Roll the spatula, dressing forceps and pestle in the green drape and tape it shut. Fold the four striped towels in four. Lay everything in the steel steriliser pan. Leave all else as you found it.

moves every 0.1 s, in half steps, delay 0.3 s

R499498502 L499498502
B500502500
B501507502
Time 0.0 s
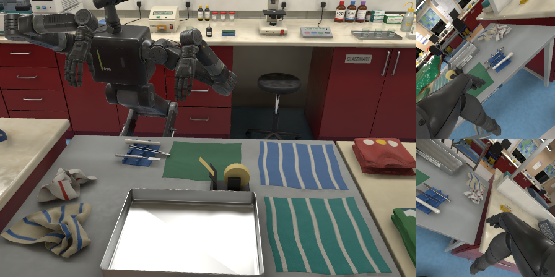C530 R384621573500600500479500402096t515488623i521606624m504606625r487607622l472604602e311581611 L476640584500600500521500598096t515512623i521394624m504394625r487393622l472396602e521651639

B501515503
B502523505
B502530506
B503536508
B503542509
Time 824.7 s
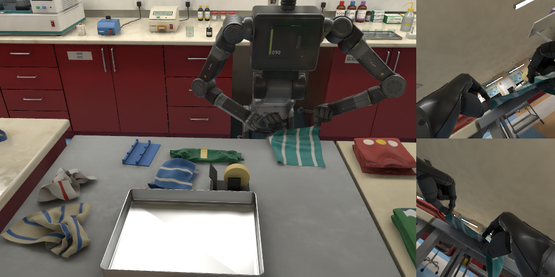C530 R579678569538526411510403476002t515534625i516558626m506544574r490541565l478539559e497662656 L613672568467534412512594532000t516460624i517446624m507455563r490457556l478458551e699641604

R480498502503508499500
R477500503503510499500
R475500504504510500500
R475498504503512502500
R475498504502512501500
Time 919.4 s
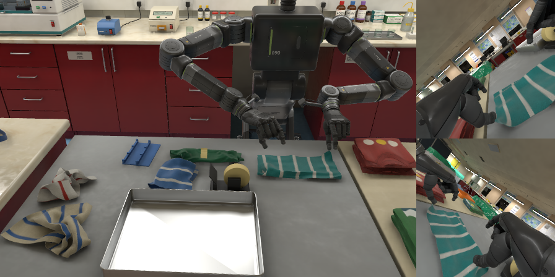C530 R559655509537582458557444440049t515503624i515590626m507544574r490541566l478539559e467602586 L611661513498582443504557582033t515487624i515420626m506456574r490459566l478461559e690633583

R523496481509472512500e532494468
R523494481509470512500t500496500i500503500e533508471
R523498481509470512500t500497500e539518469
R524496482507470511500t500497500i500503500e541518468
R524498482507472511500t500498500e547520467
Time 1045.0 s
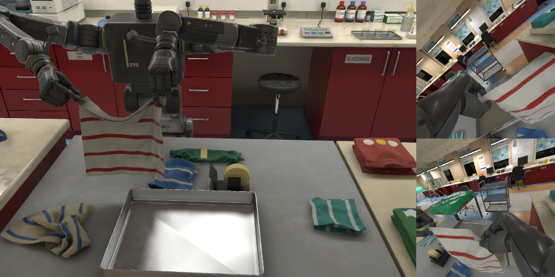C530 R415599473579561492497491400000t514539625i517551626m506545563r490543556l478542551e322561555 L469598472499597474504526597000t516460623i517446624m507455563r490457556l478458551e546573531

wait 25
R500498507 L501498505
R498496511 L504498509
R498496515 L505496515501500498500
R499496518 L506496517503500499500
R498496524 L508498523
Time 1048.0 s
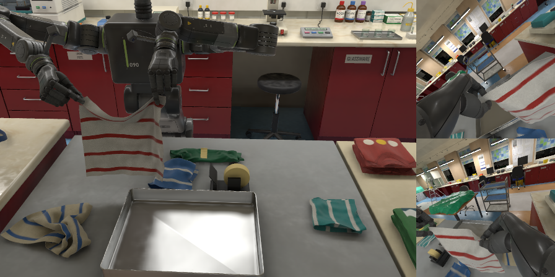C530 R415599473579561492497491400000t514539625i517551626m506545563r490543556l478542551e322561556 L469598472499597474504526597000t516460623i517446624m507455563r490457556l478458551e546573531

R497494526 L508498526503500499500
R497494529 L510498527503498499500
R497494529 L509496528
R496496530 L509498528504500500500
R496496530 L509498528
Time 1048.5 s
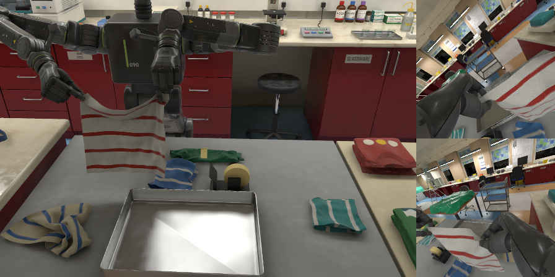C530 R414598478579561492497491400000t514539625i517551626m506545563r490543556l478542551e320562559 L470598477499597476504524597000t516460623i517446624m507455563r490457556l478458551e547573532

R497496526e492498518 L509498524
R499496522 L507498520503500499500e510490510
R500496516 L505498515e503490506
R499496513 L505496512
hold
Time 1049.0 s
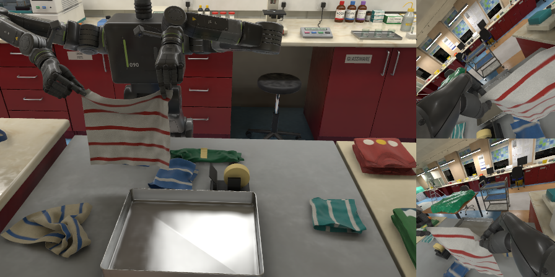C530 R413597484579561492496491400000t514539625i517551626m506545563r490543556l478542551e316563563 L472598483499598478504522598000t516460623i517446624m507455563r490457556l478458551e550573534

hold
hold
hold
hold
B495506500
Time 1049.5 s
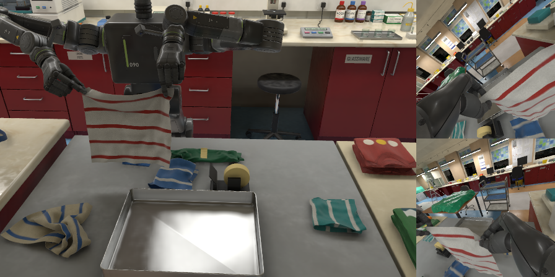C530 R412597486579561492497491400000t514539625i517551626m506545563r490543556l478542551e316563565 L473598485500598479504521598000t516460623i517446624m507455563r490457556l478458551e551571535

B486517500
B477529499
B471538499
B466544500
B464545500
